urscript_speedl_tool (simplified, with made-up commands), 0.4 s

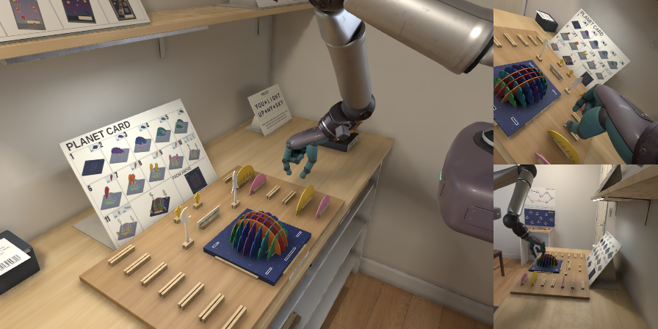R 139 473 834, -9 100 1, -97 -9 24, 10, tips 15 29 125, 15 65 125, 6 43 74, -10 40 66, -21 39 60. Base. Camera 632, 1 48 88, 100 -1 0

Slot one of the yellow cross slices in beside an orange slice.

speedl(in_tool([-0.122, -0.056, 0.099, -0.03, -0.07, 0.78]), a=5)
rq_move(228)
set_thumb([0.000, 0.000, 0.000])
set_index([0.000, 0.000, 0.000])
set_middle([0.000, 0.000, 0.000])
set_ring([0.000, 0.000, 0.000])
set_little([0.000, 0.000, 0.000])
set_base([0.000, 0.000, 0.000])
